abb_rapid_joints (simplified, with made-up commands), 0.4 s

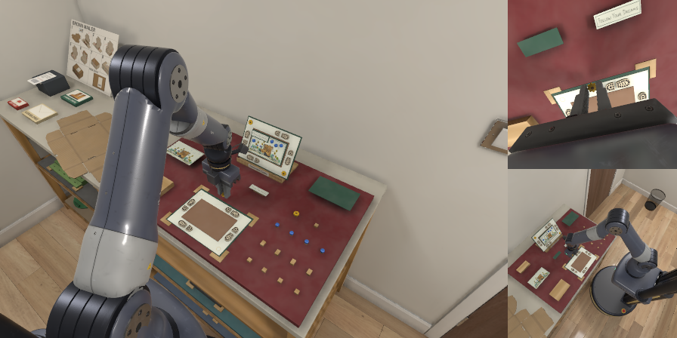R joints -21 51 85 -1 43 22, 509 167 64, 1 -1 -100, -1 -100 1, 17. Torso joints 545. Base. Camera 61 -285 764, 58 43 -69, 59 -81 -1
MoveAbsJ [-20.6,51.4,84.8,-0.8,43.5,21.9], v10, fine, tool0;
g_MoveTo 16.7;
Set_torso [545.4];
Set_base [0.0,0.0,0.0];

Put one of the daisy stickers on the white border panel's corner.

MoveAbsJ [-30.3,53.8,81.6,-0.4,44.3,31.2], v300, fine, tool0;
g_MoveTo 13.0;
Set_base [0.0,0.2,0.0];
